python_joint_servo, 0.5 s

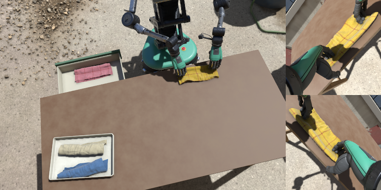R joints 59 28 -55 84 39 -69 28, 609 -90 820, -6 -2 -100, 96 28 -7, 60, tips 15 9 125, 21 84 125, 5 84 125, -12 85 122, -28 87 109. L joints 45 18 -31 86 26 -78 13, 606 120 819, -7 2 -100, -96 27 7, 60, tips 15 -9 124, 21 -84 125, 4 -85 125, -12 -85 122, -28 -87 109. Torso joints 229. Base. Camera 1357 -395 2154, -42 2 -91, 20 98 -7
right.servo_j([1.035, 0.483, -0.962, 1.469, 0.684, -1.205, 0.493])
right.gripper.move(0.060)
right.move_thumb(0.015, 0.009, 0.125)
right.move_index(0.021, 0.084, 0.125)
right.move_middle(0.005, 0.084, 0.125)
right.move_ring(-0.012, 0.085, 0.122)
right.move_little(-0.028, 0.087, 0.109)
left.servo_j([0.783, 0.321, -0.532, 1.503, 0.459, -1.354, 0.222])
left.gripper.move(0.060)
left.move_thumb(0.015, -0.009, 0.124)
left.move_index(0.021, -0.084, 0.125)
left.move_middle(0.004, -0.085, 0.125)
left.move_ring(-0.012, -0.085, 0.122)
left.move_little(-0.028, -0.087, 0.109)
torso.move(0.229)
base.move(0.000, 0.000, 0.000)

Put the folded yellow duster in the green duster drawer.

right.servo_j([1.021, 0.495, -0.963, 1.494, 0.686, -1.216, 0.504])
right.move_index(0.020, 0.083, 0.125)
right.move_middle(0.004, 0.085, 0.125)
left.servo_j([0.768, 0.329, -0.532, 1.524, 0.461, -1.368, 0.228])
left.gripper.move(0.059)
left.move_index(0.020, -0.084, 0.125)
left.move_middle(0.005, -0.084, 0.126)
